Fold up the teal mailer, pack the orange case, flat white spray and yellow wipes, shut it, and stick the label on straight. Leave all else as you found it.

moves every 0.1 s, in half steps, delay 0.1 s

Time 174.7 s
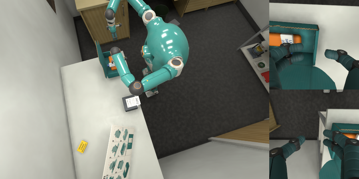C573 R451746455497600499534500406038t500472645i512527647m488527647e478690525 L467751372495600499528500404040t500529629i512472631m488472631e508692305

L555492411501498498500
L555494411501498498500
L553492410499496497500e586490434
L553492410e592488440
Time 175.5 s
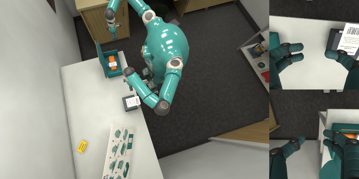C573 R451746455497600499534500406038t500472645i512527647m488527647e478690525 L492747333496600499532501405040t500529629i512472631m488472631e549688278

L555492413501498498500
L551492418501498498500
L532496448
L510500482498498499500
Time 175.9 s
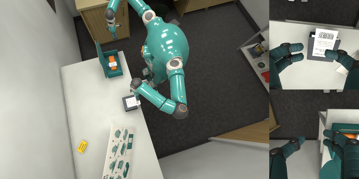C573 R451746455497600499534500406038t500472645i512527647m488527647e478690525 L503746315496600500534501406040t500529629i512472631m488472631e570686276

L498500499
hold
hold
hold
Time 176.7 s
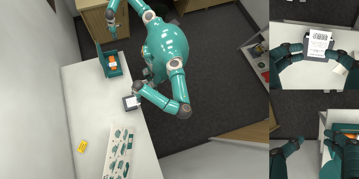C573 R451746455497600499534500406046t500468647i512531648m488531648e478690525 L503746314497600499535500406040t500529629i512472631m488472631e570686276

Rt500467497i500535497m500535497
hold
Rt500488497
hold
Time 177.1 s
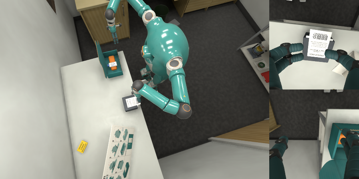C573 R451746455497600499534500406126t500428646i512572647m488572647e478690525 L503746314497600499535500406040t500529629i512472631m488472631e570686276

hold
Rt500500499
Rt500501500 B500502505
B499507513
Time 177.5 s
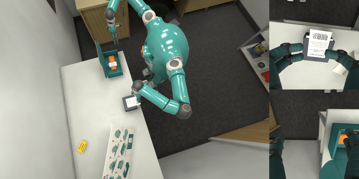C573 R451746455497600499534500406126t500425645i512574647m488574647e477690525 L504746314497600499535500406040t500529629i512472631m488472631e570686276

B498512523
B498518533
B497522542
B496526549
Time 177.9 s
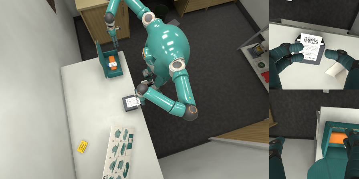C573 R451746443497600499540500408126t500425645i512574647m488574647e473690515 L512746306497600498541500409040t500529629i512472631m488472631e581686273

B496529555
B495532561
B494534565
B494536567
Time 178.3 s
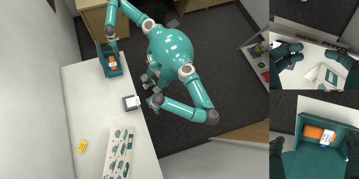C573 R455746409497600499557500418126t500425645i512574647m488574647e462690480 L541746287497600498557500418040t500529629i512472631m488472631e620686267

B494536568
B494535566
B494534565
B495531561
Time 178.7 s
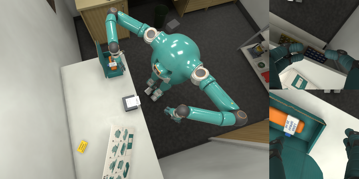C573 R467746374498600498573500431126t500425645i512574647m488574647e459690445 L576746272497600497573500432040t500529629i512472631m488472631e657686269

B496528555
B496526548
B497522541
B498517532
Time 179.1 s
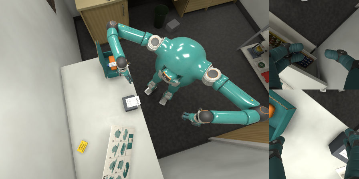C573 R481746349498600498583501444126t500425645i512574647m488574647e461690419 L606746266498600497583500445040t500529629i512472631m488472631e684686275

B499512523
B499507513
B501502506
B506499509
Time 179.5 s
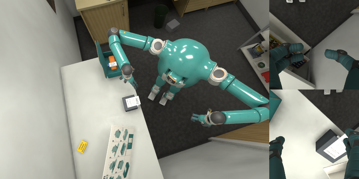C573 R487746340498600498586501449126t500425645i512574647m488574647e462690411 L617746265498600497586500450040t500529629i512472631m488472631e692686278

B513498520
B522498533
B529498545
B536498555
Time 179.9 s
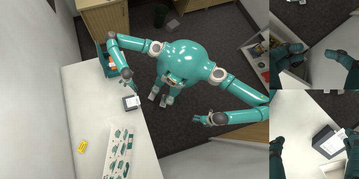C573 R486746330498600497589500454126t500425645i512574647m488574647e457690400 L620746262498600496589500455040t500529629i512472631m488472631e694686279

B541498562
B544498567
B547498573
B549498576
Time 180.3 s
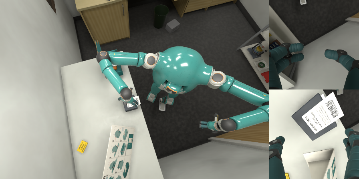C573 R488746290499600497597500474126t500425645i512574647m488574647e445690345 L633746252499600496597500475040t500529629i512472631m488472631e703686286

B549498575
B548498574
B545498570
B541498564
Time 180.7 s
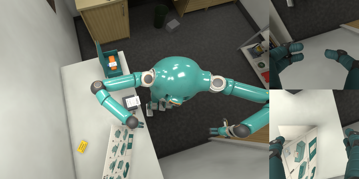C573 R500746249500600497600500497126t500425645i512574647m488574647e445690294 L650746245500600496600500498040t500529629i512472631m488472631e711686294

B536498555
B530498546
B523499536
B515499525
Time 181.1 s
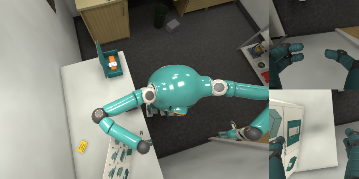C573 R514746222500600497599500513126t500425645i512574647m488574647e452690261 L663746243500600496599500514040t500529629i512472631m488472631e714686300

B508499513
hold
hold
hold
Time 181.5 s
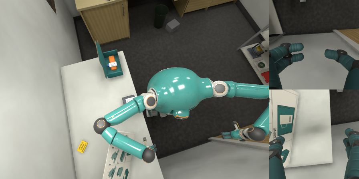C573 R518746217500600497599500517126t500425645i512574647m488574647e453690256 L666746243501600497598500517040t500529629i512472631m488472631e715686301

hold
hold
R482466498501504496500t500505500i500495500m500495500
R465430497501506492500t500512500i500488500m500488500
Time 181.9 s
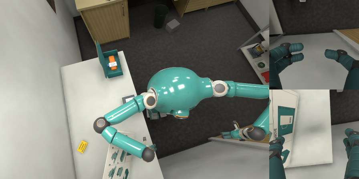C573 R518746217500600497599500516126t500425645i512574647m488574647e453689258 L666746243501600497599500517040t500529629i512472631m488472631e715686301

R461418497499508489500t500512500
R461422497501508490500t500510499i500490499m500490499
R461420495501508490500t500507500i500490500m500489500
R460420495501508490500t500506500i500489500m500489500
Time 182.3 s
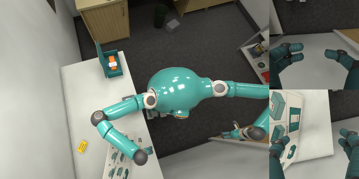C573 R509728216508600497599492510104t500439645i512560647m488560647e450684268 L666746243501600496599500517040t500529629i512472631m488472631e715686301

R459422497501506490500t500505500i500488500m500488500
R458422499501506490500t500506500i500489500m500489499
R453426497501508490500t500507500i500489495m500489494
R445438494501510490500t500508500i500488490m500488489
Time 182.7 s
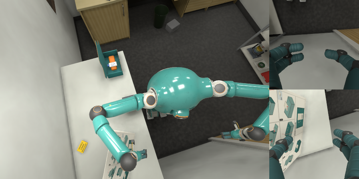C573 R500710216516599497599484505083t500446646i512547647m488546646e449681272 L666746243501600496599500517040t500529629i512472631m488472631e715686301

R437458493501510490500t500509499i500493492m500494493
R432478496502508488500t500509495i500496493m500496493
R432498496501508490500t500509492i500498495m500498496
R434510495501508492500t500508491i500498496
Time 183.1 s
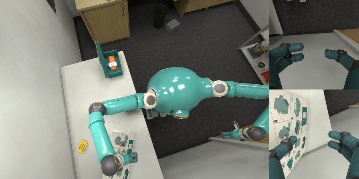C573 R486702214525597497597475498062t500457643i512536637m488536636e447680279 L666746243501600496599500517040t500529629i512472631m488472631e715686301

R437518493501508492500t500505493
R436522495501506492500t500503495
R436522495501506492500t500502499i500498499m500498499
R436522495501508492500t500505502i500494499m500494499
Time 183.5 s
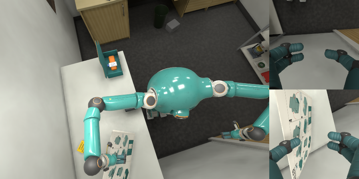C573 R474705213531595496595469494054t500464635i512534634m488535634e447679284 L666746243501600496599500517040t500529629i512472631m488472631e715686301

R438522496501508492500t500500499i500501500m500500499
R439522494501506492500i500502500m500501500
R436522495501506492500t500498497
R442520495501506492500
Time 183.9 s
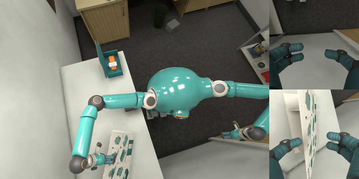C573 R460710212537593495592463488050t500465634i512533633m488533633e447679285 L666746243501600496599500517040t500529629i512472631m488472631e715686301

R465512497
R488504498
hold
R502500501
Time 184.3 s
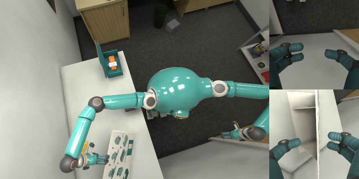C573 R451713211540591494590459486052t500464632i512535633m488534634e447680284 L666746243501600496599500517040t500529629i512472631m488472631e715686301

R502502501t500505497i500495497m500496497
R506514500t500513497i500488497m500489497
R513526498i500488498m500489498
R518530498t500508499i500494499m500494499
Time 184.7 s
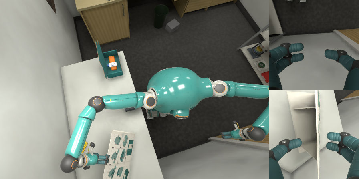C573 R453715211540591494590459486039t500472630i512528631m488528631e447679285 L666746243501600496599500517040t500529629i512472631m488472631e715686301

R518528498
R518528498t500503499i500499499m500499499
R518530498t500501500i500497500m500498500e496506505
R516530497t500499500i500498500m500498500
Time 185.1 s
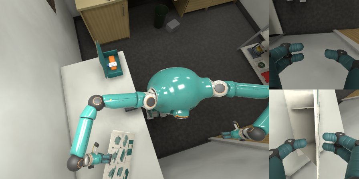C573 R456721211540591494590460486028t500478629i512524630m488523630e446679287 L666746243501600496599500517040t500529629i512472631m488472631e715686301

R516530497t500501499i500496499m500496499
R515528499t500503500i500495500m500495500
R513522498
R507512498t500503501i500496501m500496501
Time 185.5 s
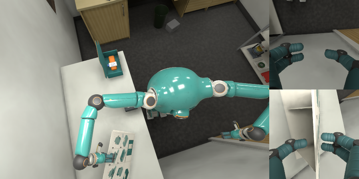C573 R460727210540591494590459486024t500479629i512520630m488520630e446680287 L666746243501600496599500517040t500529629i512472631m488472631e715686301

Rt500503500i500496500m500495500
Rt500503500i500495500m500495500
Rt500503500i500495500m500495500
Rt500503500i500495500m500495500
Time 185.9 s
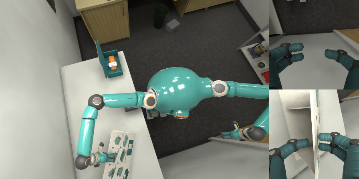C573 R460729210540591494590459486014t500483629i512514630m488514631e446680287 L666746243501600496599500517040t500529629i512472631m488472631e715686301

Rt500504500i500495500m500495500
Rt500504500i500495500m500495500
Rt500504500i500501500m500501500
Rt500504500i500502500m500501500
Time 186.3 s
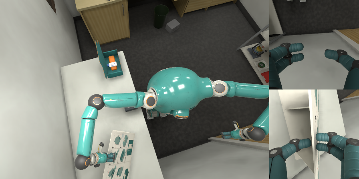C573 R461728210540591494590459486006t500486630i512510631m488510631e446680287 L666746243501600496599500517040t500529629i512472631m488472631e715686301

R499502502t500504500
R499500510t500504500
R500500519t500505500
R501500523t500500499i500499499m500499499
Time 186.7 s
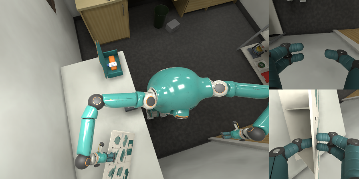C573 R460729211540591494590459486003t500491630i512512631m488511631e446679288 L666746243501600497599500517040t500529629i512472631m488472631e715686301

R500500525500498500500t500501498i500497498m500497498
R500500525t500503496i500495497m500495497
R500502525500498500500t500504497i500495498m500494497
R500500525
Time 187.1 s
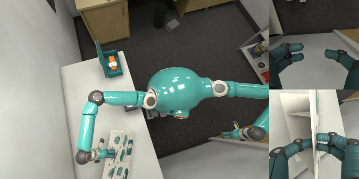C573 R461729217540591494590460487000t500493628i512510629m488510630e446677295 L666746243501600496599500517040t500529629i512472631m488472631e715686301

R501500523500498500500m500496499
Rt500504498
R501500504
Ri500496499
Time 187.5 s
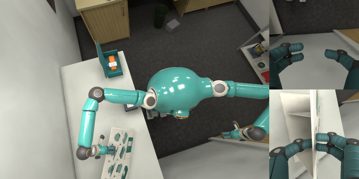C573 R461729221540591494591459488000t500493628i512510630m488509630e447677298 L666746243501600496599500517040t500529629i512472631m488472631e715686301

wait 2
R503500509500498500500
R506500521500496500500
R506500525500496500500
R505502523500496500500
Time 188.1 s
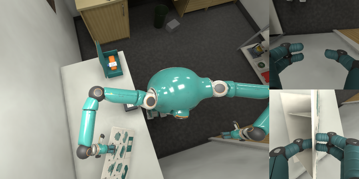C573 R462728223540591495591459489000t500493628i512510630m488509630e447676301 L666746243501600496599500517040t500529629i512472631m488472631e715686301

R504502514t500505497i500495497m500496498
hold
hold
Rt500504498i500496498m500497499
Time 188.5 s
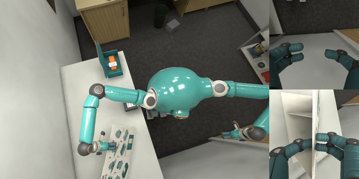C573 R462729226541591496591459490001t500492629i512511630m488509630e448675302 L666746243501600496599500517040t500529629i512472631m488472631e715686301

Rt500501500i500499500m500499500
Rt500499500i500501500m500501500
Rt500498500i500502500m500502500
Rt500496500i500504500m500504500
Rt500495500i500505500m500505500
Rt500488501i500510500m500510500
Ri500508500
Rt500492501
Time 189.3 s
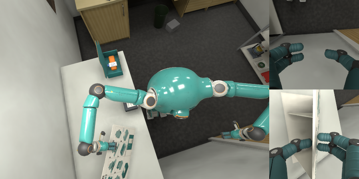C573 R462729226540591496591459490016t500484629i512518630m488516630e448675302 L666746243501600496599500517040t500529629i512472631m488472631e715686301

Rm500503500
hold
Rt500499500m500501501
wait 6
R498496499t500496500i500504500m500504500
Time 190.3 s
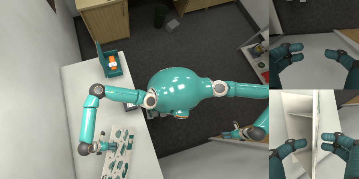C573 R462729226540591496591459490026t500478630i512521630m488521631e448675302 L666746243501600496599500517040t500529629i512472631m488472631e715686301

R487476502t500488501i500512502m500512501
R473454504t500487503i500513503m500513503
R467444504
R463444502t500496502
